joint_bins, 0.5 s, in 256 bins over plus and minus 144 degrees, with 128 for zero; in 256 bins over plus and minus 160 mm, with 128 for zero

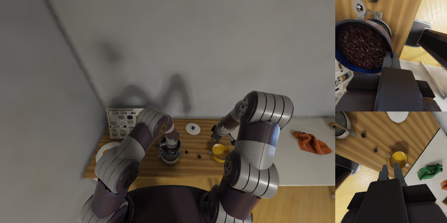R joints 20 23 11 119 2 9 -66, 438 -326 313, 28 -10 -95, 66 -70 27, 20. L joints -35 38 24 95 0 23 -54, 383 -34 203, -1 0 -100, -100 -4 1, 5. Torso joints 894. Base. Camera 26 -3 954, 72 -1 -70, -2 -100 0

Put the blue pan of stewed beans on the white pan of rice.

128 128 128 128 128 128 128 54 128 135 130 124 128 124 128 0 128 128 128 128
